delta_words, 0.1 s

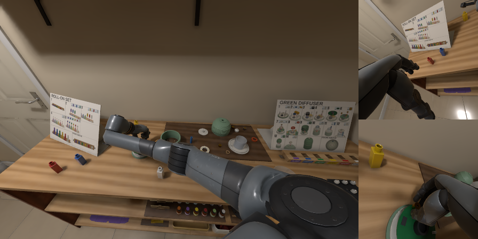R -225 551 511, 1 100 -1, 66 0 75, 17, tips 16 30 123, 25 63 124, 6 64 125, -13 42 57. L -548 320 72, -1 100 -1, 43 -1 -90, 96, tips 17 13 122, 29 -106 123, 6 -107 125, -18 -107 121. Base. Head -25 38. Camera 612, 0 62 79, 100 0 0

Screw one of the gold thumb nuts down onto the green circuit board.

R up 1 ccw 2 open 1t500500500i500500500m500500500r500498506 L right 0 B500500500 E501500
